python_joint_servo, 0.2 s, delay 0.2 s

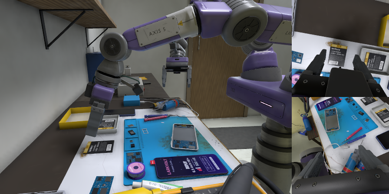R joints 19 28 11 123 39 27 59, 421 -95 125, 18 64 -74, 96 -26 0, 94. L joints 3 74 12 36 -37 54 13, 718 165 71, 34 0 -94, 0 -100 0, 75. Torso joints 172. Camera 605 642 284, -7 -96 -28, -100 8 -2
right.servo_j([0.331, 0.491, 0.187, 2.153, 0.688, 0.479, 1.022])
right.gripper.move(0.094)
left.servo_j([0.051, 1.294, 0.203, 0.623, -0.647, 0.942, 0.218])
left.gripper.move(0.075)
torso.move(0.172)

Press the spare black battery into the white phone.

left.servo_j([0.063, 1.293, 0.199, 0.636, -0.649, 0.925, 0.215])
